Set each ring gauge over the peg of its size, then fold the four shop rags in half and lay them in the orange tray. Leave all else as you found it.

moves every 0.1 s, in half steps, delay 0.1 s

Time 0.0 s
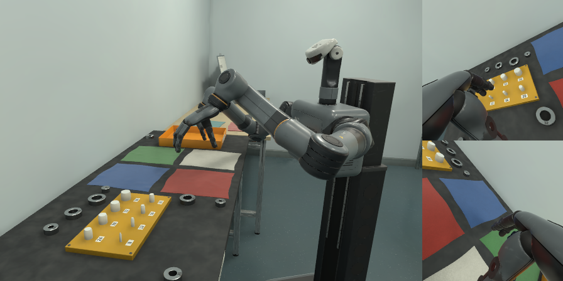C516 R478592599500600499403500477096t517487622i529606624m506607625r482607621e562595650 L489566487501600500597499522096t517513622i529394623m506393625r482393621e567553427

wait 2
Lr501511501
Lr504542495
Lr505563468
Lr504553450
Lr501526456
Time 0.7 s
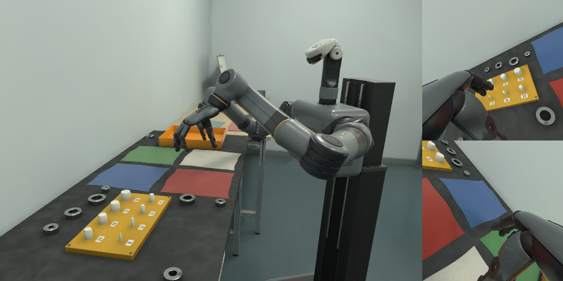C516 R478593599500600499403500477096t517487622i529606624m506607625r482607621e562595650 L489566487501600500597499522096t517513622i529394623m506393625r487447605e567553427

hold
Lr500501493
Lm500501500r500499495
L505506503500502500500t500497501i500501500
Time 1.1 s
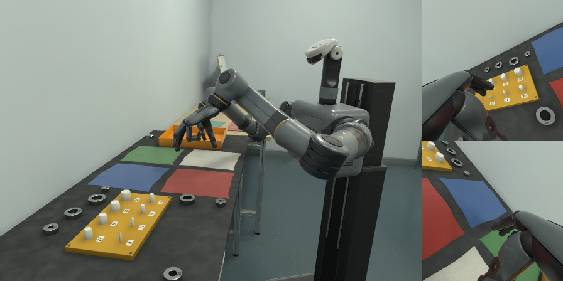C516 R478593599500600499403500477096t517487622i529606624m506607625r482607621e562595650 L489566487501600500597499522096t517513622i529394623m506393625r487461571e567553427

L512516507500504500500t500493502i500503501m500504500r500500496
L522528513500508500500t500498500i500501500m500502500r500500499
L531536516500512500500t500492502i500504501m500506500r500500498
L535542521500514500500t500498500i500504501m500503500r500499500
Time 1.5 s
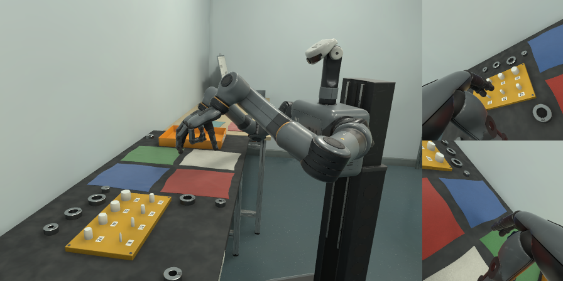C516 R478593599500600499403500477096t517487622i529606624m506607625r482607621e562595650 L491569488501600500598499519096t517508623i529396624m506396625r487460567e568554426

L535542521500514500500t500494501i500504501
L534542520500512500500t500488502i500507502m500504501r500500499
L534544520500512500500t500499500i500503500m500501500r500500501
L534544520502514499500t500493501i500503500m500505500r500500499
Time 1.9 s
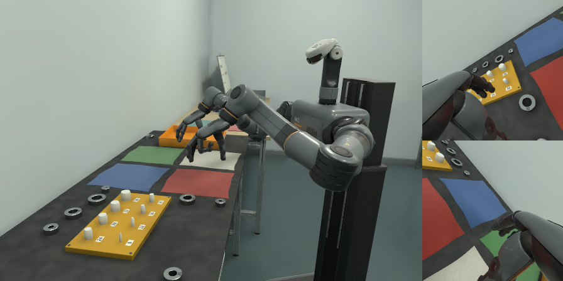C516 R478593599500600499403500477096t517487622i529606624m506607625r482607621e562595650 L499578492500600499600500509085t517502624i528401625m506400625r487459566e573559423

L534542520502514499500t500504499i500498499m500502500r500500501
L532544518500512500500t500500499i500502499m500505500
L525550516500510500500m500505500
L517556510500506500500t500499500i500504500
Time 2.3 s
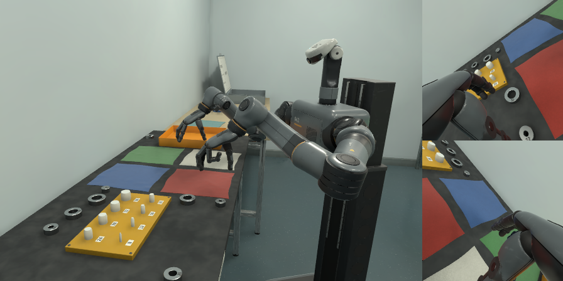C516 R478593599500600499403500477096t517487622i529606624m506607625r482607621e562595650 L506588497500600500600500499080t517500624i528403625m506404625r487459566e577563421

L507558504t500497500i500505500m500505500
L502552501t500496500i499505500m500505500e513516494
L500538500t500497500i500504500
L500522500t500497500i500503500
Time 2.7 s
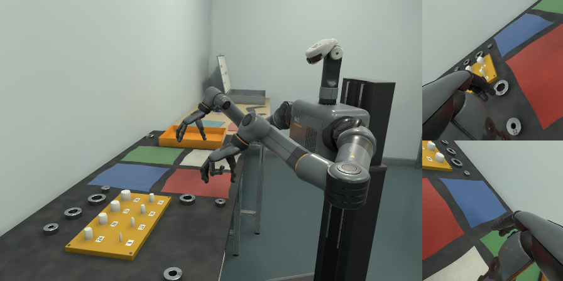C516 R478593599500600499403500477096t517487622i529606624m506607625r482607621e562595650 L509600498500600500600500496071t517497624i528410625m506410625r487459567e580568420

Lt500494500i500504500m500503499r500500499
Lt500488500i500507500m500506499r500500497
Lt500501500i500501500m500501500r500501500
Lt500502500r500500501
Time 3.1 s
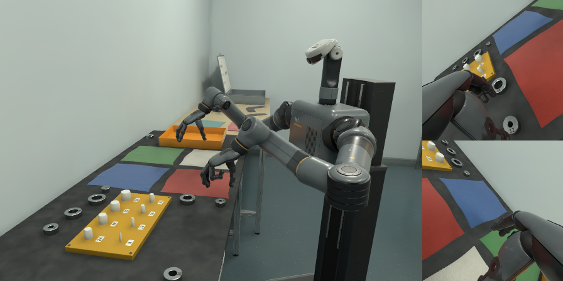C516 R478593599500600499403500477096t517487622i529606624m506607625r482607621e562595650 L509603498500600500600500497060t517491624i527414625m506414624r487459566e581569420

L502508499r500500502
L501520498t500502499i500501500m500501500
L501536496i500501500m500501500
L503548495500502500500t500494500i500504500m500504500r500500499
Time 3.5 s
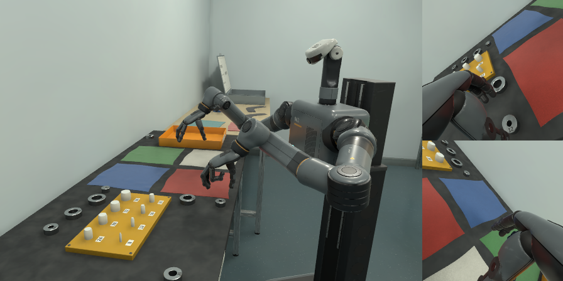C516 R478593599500600499403500477096t517487622i529606624m506607625r482607621e562595650 L509605498500600500600500497063t517493624i527414625m506414625r487460567e581570420

L503554497t500497500i500502500m500503500r500501500
L501550498t500493500i500503500m500503500r500500499
L500542500t500488499i500506500m500506499r500500497
L500532500t500498500i500502500m500501500r500499500
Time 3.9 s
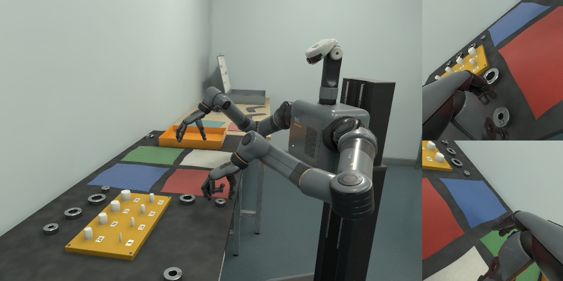C516 R478593599500600499403500477096t517487622i529606624m506607625r482607621e562595650 L509616497500600500600500496056t517489624i527417625m506417625r487460566e584575420

L500518500t500502500m500499500r500500501
L500508500i500498500
hold
Li500499500
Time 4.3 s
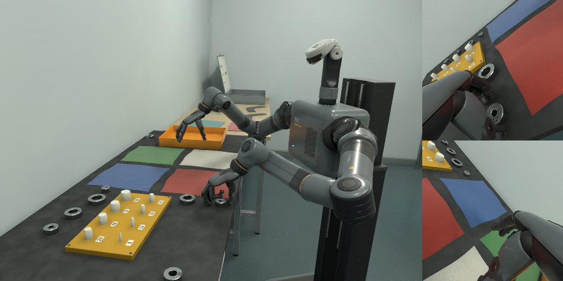C516 R478593599500600499403500477096t517487622i529606624m506607625r482607621e562595650 L509620497500600500600500496052t517487623i527419625m506418624r487460566e585577420

Lt500499500i500501500
Lt500495500i500505500m500505500
hold
Lt500495500i500505500m500505500
Lt500496500i500505500m500505500
Lt500496500i500505500m500505500
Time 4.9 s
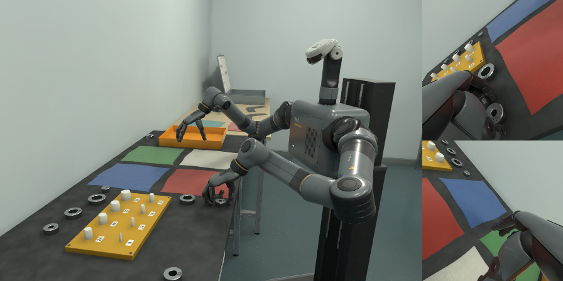C516 R478593599500600499403500477096t517487622i529606624m506607625r482607621e562595650 L509620497500600500600500496044t517484624i526423625m506423624r487460566e585577420

Lt500496500i500505500m500505500
Lt500496500i500505500m500505500
L500500500t500501500i499505500m500505500
Lt500501500i499505500m500505500
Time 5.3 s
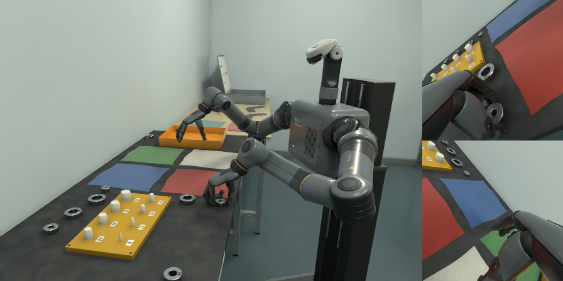C516 R478593599500600499403500477096t517487622i529606624m506607625r482607621e562595650 L509620497500600500600500496036t517481624i526429625m506429624r487460566e585577420

Li499505500m500505500
Li500501500m500505500
Lm500505500
Lm500505500
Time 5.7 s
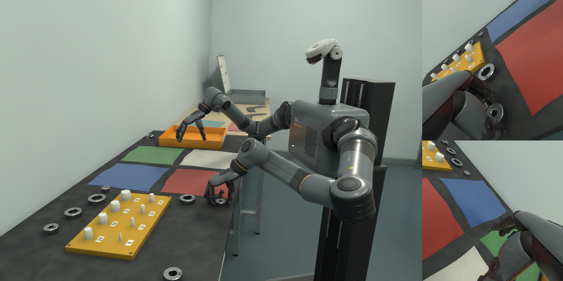C516 R478593599500600499403500477096t517487622i529606624m506607625r482607621e562595650 L509620497500600500600500496032t517483624i525433625m506435624r487460566e585577420

Lt500497500i500503500m500501500
Lt501488498i499507498m500503498r500500499
Lt501480496i499510497m500506496r500500497
hold
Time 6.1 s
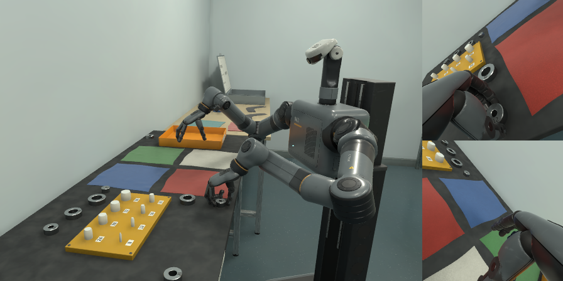C516 R478593599500600499403500477096t517487622i529606624m506607625r482607621e562595650 L509620497500600500600500496030t517482624i525434625m506437625r487460566e585577420

Lt501483497r500500497
Lm500507498r500500497
hold
Lr500500497
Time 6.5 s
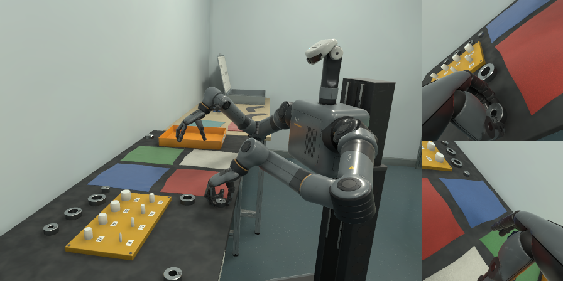C516 R478593599500600499403500477096t517487622i529606624m506607625r482607621e562595650 L509620497500600500600500496028t516480624i525434625m506437624r487460562e585577420

hold
Lr500500497
L500486500
L500466500
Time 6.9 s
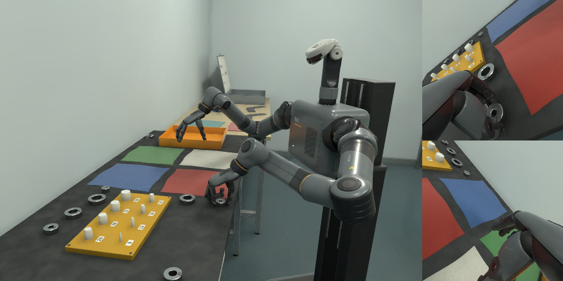C516 R478593599500600499403500477096t517487622i529606624m506607625r482607621e562595650 L509619497500600500600500496028t516480624i525435625m506437624r487460558e585577420

L497442497t502482496r500499499
L490422494t502483497e490458493
L472426483500498500500t502481496i499510497
L450446468t503479495i499511497m500509496r500499499
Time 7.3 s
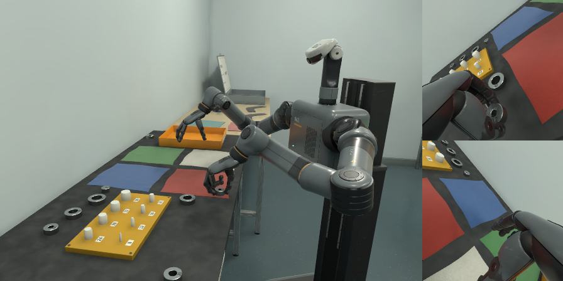C516 R478592599500600499403500477096t517487622i529606624m506607625r482607621e562595650 L507607496500600500600500496028t516480624i525434625m506437624r487459558e583572419

L434466458t503476494i499512497m500510496
L428478451r500499499
L426482450
L426486450501500502500t503477494i499513496
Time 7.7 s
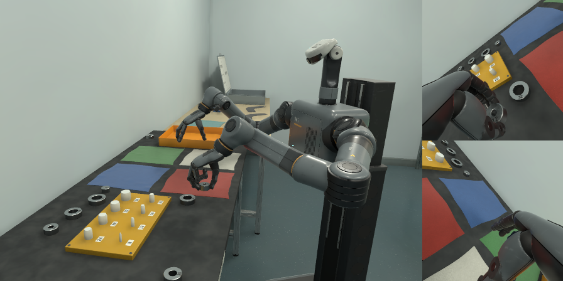C516 R478593599500600499403500477096t517487622i529606624m506607625r482607621e562595650 L493600487501600500600499497027t517479623i525434625m506437624r487458557e580567420

L425486452
L424486451
L426484450e473488514
L426486452
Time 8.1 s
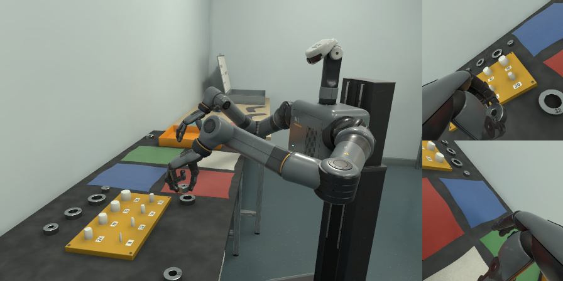C516 R478593599500600499403500477096t517487622i529606624m506607625r482607621e562595650 L477597476500600500600500496027t517479623i525434625m506437624r486458556e575566422

L426486450
L426486452
L426486452
L426486452
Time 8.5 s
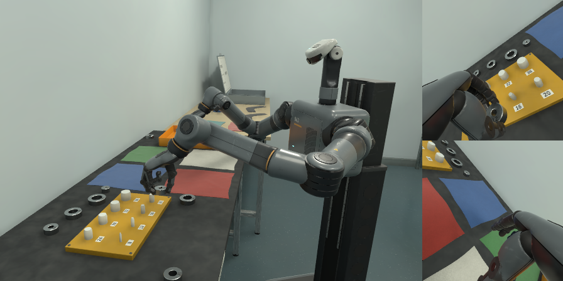C516 R478593599500600500403500477096t517487622i529606624m506607625r482607621e562595650 L460594466500600501600500496027t517479623i525434625m506437624r486458556e567564427

L429490453
L434498458
L452510468
L472522483
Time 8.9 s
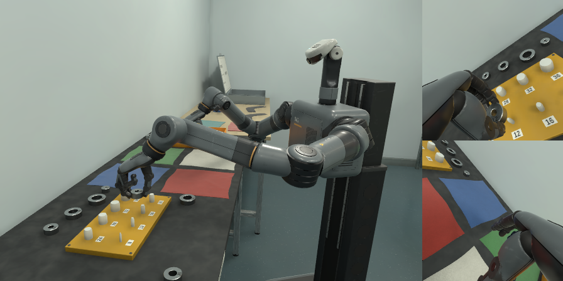C516 R478593599500600500403500477096t517487622i529606624m506607625r482607621e562595650 L445593456500600501600500496027t517479623i525434625m506437624r486458556e558562436

L490522493
hold
hold
hold
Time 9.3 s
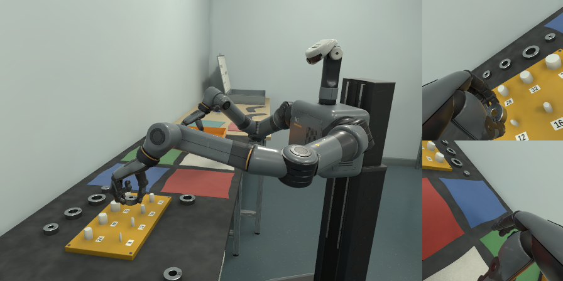C516 R478593599500600499403500477096t517487622i529606624m506607625r482607621e562595650 L443597454500600500600500496027t517479623i525434625m506437624r486458556e555563438

L500500500
L501508502
L501516502
L501524504
L499530504
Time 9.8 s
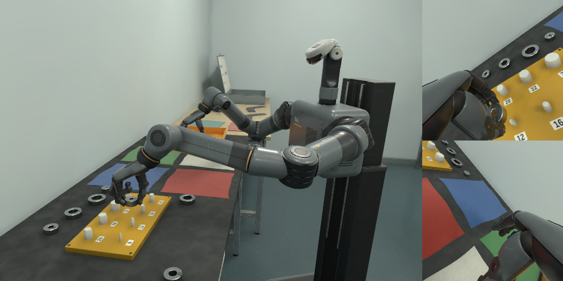C516 R478593599500600499403500477096t517487622i529606624m506607625r482607621e562595650 L443598455500600500600500496027t517479623i525434625m506437624r486458556e556564438

L499534504e500506500
L501534504
L502530501500500500500
L502528501
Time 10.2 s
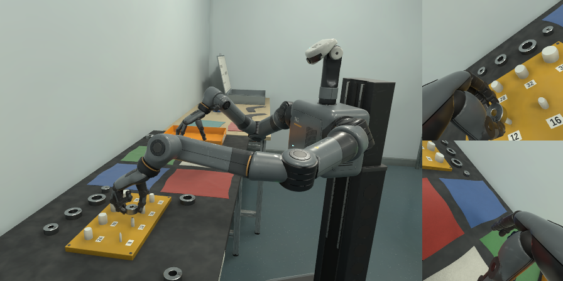C516 R478593599500600499403500477096t517487622i529606624m506607625r482607621e562595650 L443606455500600500600500497027t517479623i525434625m506437624r486458556e556566438

L500522500
L500516500
L500506500
hold
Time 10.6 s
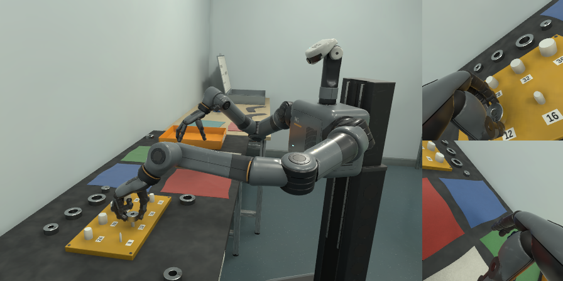C516 R478593599500600499403500477096t517487622i529606624m506607625r482607621e562595650 L443611456500600500600500496027t517479623i525434625m506437624r486458556e556569439

hold
hold
L500508500
L500518500
L502524499
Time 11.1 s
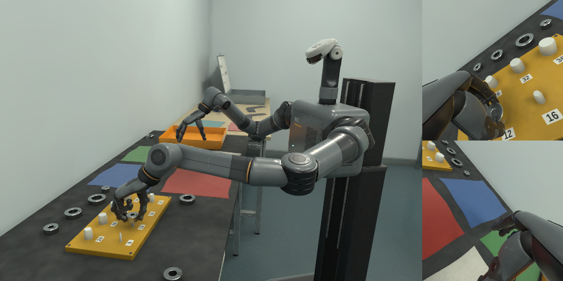C516 R478593599500600499403500477096t517487622i529606624m506607625r482607621e562595650 L443612456500600500600500496027t517479623i525434625m506437624r486458556e556569439

L502522499
hold
L500502500
hold
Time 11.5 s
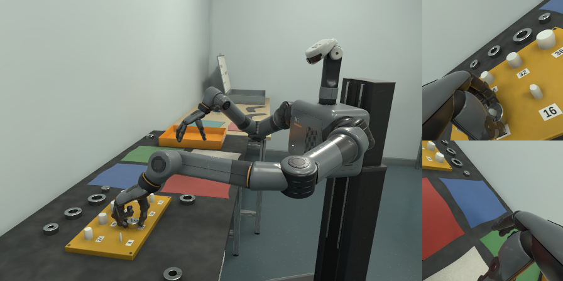C516 R478593599500600499403500477096t517487622i529606624m506607625r482607621e562595650 L443616455500600500600500496027t517479623i525434625m506437624r486458556e557571439

hold
Lt501488498i499507498m500505498
Lt500499500i500501500m500501500
Lt500501500i500499500m500499500
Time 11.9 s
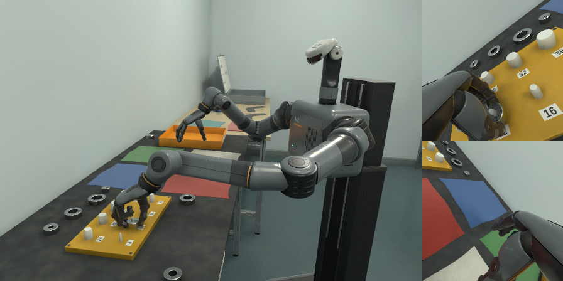C516 R478593599500600499403500477096t517487622i529606624m506607625r482607621e562595650 L443616455500600500600500496027t517479623i525434625m506437624r486458556e556571439

Lt500501500i500498500m500498500
Lt500501500i500498500m500498500
Lt500502500i500497500m500497500
Lt500507500i501490500m500487500r500501504
Lt500509500i501488500m500486500r500502506
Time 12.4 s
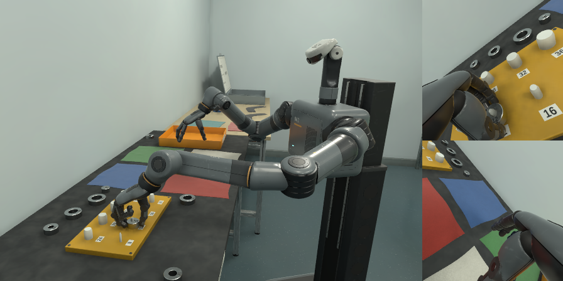C516 R478593599500600499403500477096t517487622i529606624m506607625r482607621e562595650 L443616455500600500600500496033t516482624i525431625m506434625r486458556e556571439

Lt500505500r500502507
Lt501500500r500501506
Lt500497500r500500504
Lt500498500r500500503
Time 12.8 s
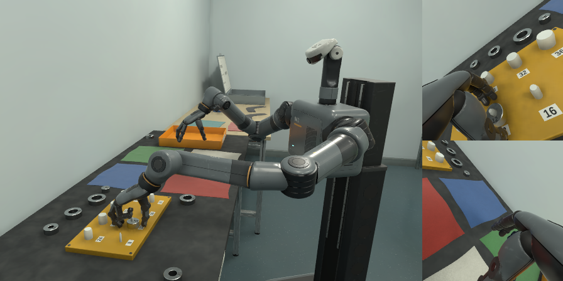C516 R478593599500600499403500477096t517487622i529606624m506607625r482607621e562595650 L443616455500600500600500496052t517489624i527420625m506420625r487460564e556571439

hold
hold
L500480500m500499500
L502460499t500502500i500498500m500498500
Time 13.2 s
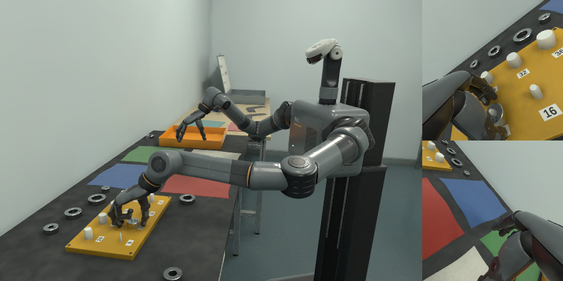C516 R478593599500600499403500477096t517487622i529606624m506607625r482607621e562595650 L443616455500600500600500496051t517487624i527420625m506420625r487460567e556571439

L507440494
L514432482499498498500t500503500m500498500
L527448461499494498500m500498500
L538470444500492500500t500502500i500498500m500498500
